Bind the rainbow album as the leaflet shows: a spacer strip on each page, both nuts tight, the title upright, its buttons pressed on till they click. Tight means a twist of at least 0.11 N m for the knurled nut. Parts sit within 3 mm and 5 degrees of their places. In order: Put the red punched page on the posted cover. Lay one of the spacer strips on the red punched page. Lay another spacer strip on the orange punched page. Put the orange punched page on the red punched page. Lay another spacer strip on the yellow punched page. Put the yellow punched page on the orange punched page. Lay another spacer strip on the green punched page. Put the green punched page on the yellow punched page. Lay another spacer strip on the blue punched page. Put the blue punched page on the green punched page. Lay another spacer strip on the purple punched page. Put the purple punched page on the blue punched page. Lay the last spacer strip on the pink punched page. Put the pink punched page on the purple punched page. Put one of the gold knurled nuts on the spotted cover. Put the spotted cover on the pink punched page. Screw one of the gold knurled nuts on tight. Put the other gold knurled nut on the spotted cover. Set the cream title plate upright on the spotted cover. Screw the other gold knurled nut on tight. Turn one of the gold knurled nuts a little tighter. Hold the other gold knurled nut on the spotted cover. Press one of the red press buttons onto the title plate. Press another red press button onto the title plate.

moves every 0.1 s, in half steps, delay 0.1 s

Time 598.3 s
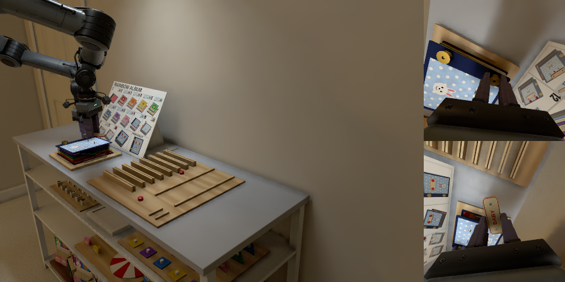C520 R385604558499600503474502403030e419507500 L359624613500600498564502577022e290530622

L500500500500602500500
L500500500500602500500
L500500500500600500500
L502500500500600500500
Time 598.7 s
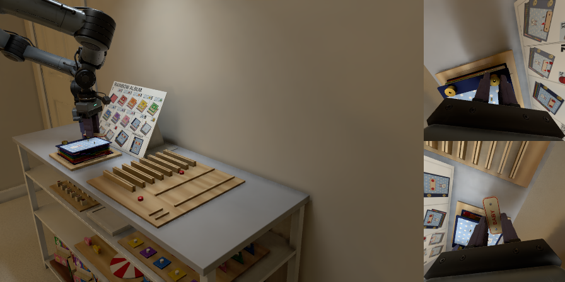C520 R385604558499600503474502403030e419507500 L360624613499600499600501509022e293525625

L500500500500602500500
L500500500500602500500
L500500500500600500500e519468510
L500500500500600500500
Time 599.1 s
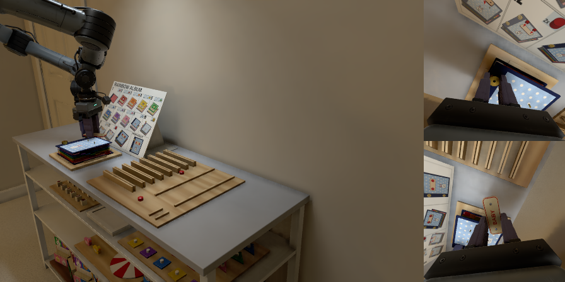C520 R385604558499600503474502403030e419507500 L360625612498600500577501436022e296519627

L500500500500602500500
L500500500500602500500
L500500500500600500500
L500500500500600500500
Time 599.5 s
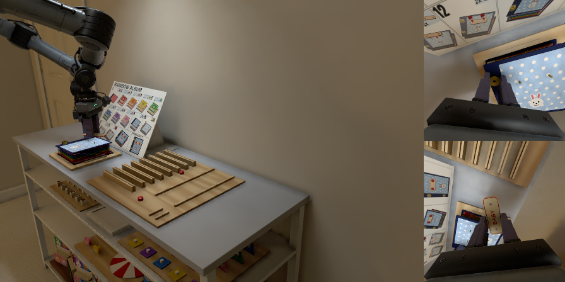C520 R385604558499600503474502403030e419507500 L360625611499600501509501400022e300512629

L500500500500602500500
L500500500500602500500
L500500500500600500500
L500500500500594500500
